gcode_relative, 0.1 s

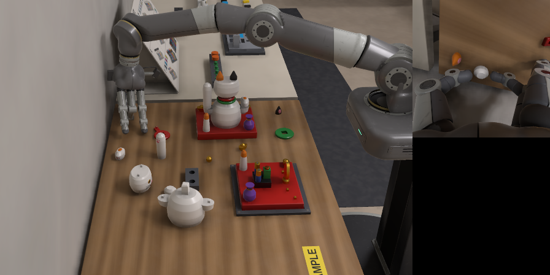R 844 -158 13, 13 6 -99, -30 95 2, 35, tips 0 -30 158, 30 117 164, 0 28 160, -30 124 158. Base. Camera 647 1365 904, -3 -84 -54, -100 4 0

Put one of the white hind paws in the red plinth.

G91 G1 X0.0 Y0.0 Z0.0 A0.0 B0.0 C0.0 S34.0
M100 (thumb) 0.0 3.7 0.0
M100 (index) 0.0 2.2 -1.9
M100 (middle) 0.0 -2.6 0.0
